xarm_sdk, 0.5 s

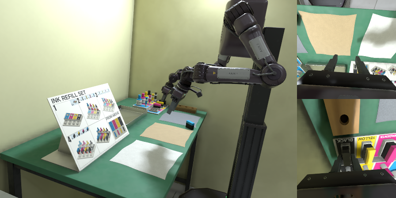R 521 -373 47, 31 -1 -95, 7 100 1, 28. L 319 252 171, 34 -3 -94, 8 100 0, 55. Base. Camera 106 1344 499, 29 -93 -25, -94 -32 9
right.set_servo_cartesian([521.0, -373.0, 47.2, 179.6, 17.9, 176.1])
right.set_gripper_position(218)
left.set_servo_cartesian([319.3, 251.9, 170.9, -179.9, 20.1, 175.2])
left.set_gripper_position(421)
base.move(0.0, 0.0, 0.0)

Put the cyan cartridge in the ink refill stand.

right.set_servo_cartesian([510.5, -371.6, 87.1, 179.6, 17.9, 176.1])
left.set_servo_cartesian([318.9, 252.0, 171.0, -179.9, 20.1, 175.2])
base.move(0.1, 0.0, 0.0)
